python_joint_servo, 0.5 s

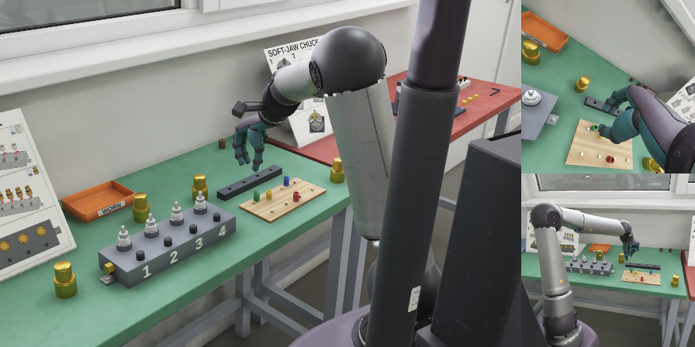R joints -34 20 -50 99 41 37 -41, 577 -22 113, -1 0 -100, 100 8 -1, 28, tips 15 26 124, 24 69 125, 6 69 125, -10 40 65, -21 39 59. Torso joints 469. Base. Camera -397 541 644, 77 -47 -44, -51 -86 2
arm.servo_j([-0.586, 0.355, -0.867, 1.731, 0.722, 0.647, -0.713])
arm.gripper.move(0.028)
arm.move_thumb(0.015, 0.026, 0.124)
arm.move_index(0.024, 0.069, 0.125)
arm.move_middle(0.006, 0.069, 0.125)
arm.move_ring(-0.010, 0.040, 0.065)
arm.move_little(-0.021, 0.039, 0.059)
torso.move(0.469)
base.move(0.000, 0.000, 0.000)

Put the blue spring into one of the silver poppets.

arm.servo_j([-0.179, 0.529, -0.727, 1.594, 0.969, 0.716, -1.025])
arm.gripper.move(0.024)
arm.move_thumb(0.015, 0.027, 0.125)
arm.move_index(0.024, 0.068, 0.125)
arm.move_middle(0.006, 0.068, 0.126)
arm.move_ring(-0.010, 0.040, 0.066)
